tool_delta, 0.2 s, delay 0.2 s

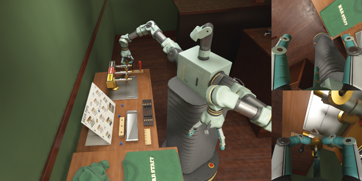R -166 997 1580, 0 100 0, -99 0 15, 31, tips 0 -25 132, 20 11 132, -19 11 132. L 273 753 547, 0 100 0, -100 0 3, 142, tips 0 82 147, 71 -41 147, -71 -41 147. Base. Camera 1204, -5 65 76, 100 8 0

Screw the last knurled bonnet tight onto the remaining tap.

R500500500500500500508t500496500i503502500m496503500 L500500500500500500500 B500500500
